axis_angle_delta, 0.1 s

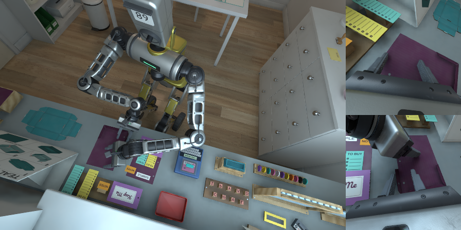R 444 46 26, 72 -2 -69, 27 -91 30, 40. L 564 38 16, 43 -62 -66, -82 -57 0, 80. Base. Camera 567 335 852, -41 -15 -90, -50 86 9

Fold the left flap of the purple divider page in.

right position: 0.3 -0.9 0.4; rotation: -0.78 0.47 -0.41 0.1; gripper: 4.0
left position: -0.1 0.1 -0.8; rotation: 0.63 0.77 0.00 1.1
base: 0.0 0.0 0.0
